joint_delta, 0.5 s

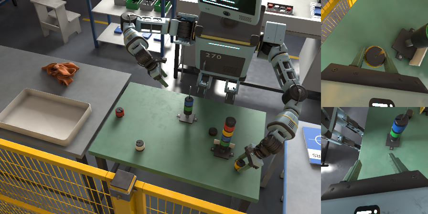R joints 143 79 -122 122 127 -73 104, 347 -278 1003, -20 55 -81, 94 35 1, 78. L joints 92 32 -80 53 -72 57 -62, 667 214 830, 20 -55 -81, -94 -35 0, 48. Torso joints 436. Base. Camera 1543 66 2063, -67 -21 -72, -30 95 1

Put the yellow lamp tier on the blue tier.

R499499499499500501499500 L608546491597511582579487 B500500500
